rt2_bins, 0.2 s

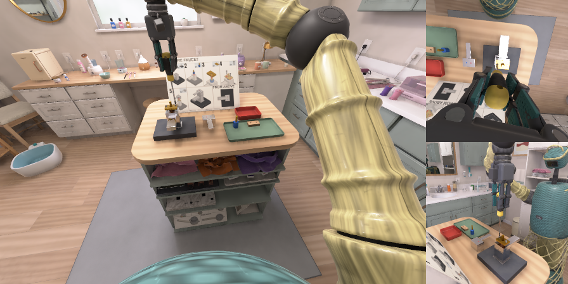R 775 115 307, 0 0 -100, 11 99 0, 31. Base. Camera 133 -35 462, 76 -2 -65, -4 -100 -2

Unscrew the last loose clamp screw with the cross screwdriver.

0 128 128 129 128 128 58 255 128 128 128
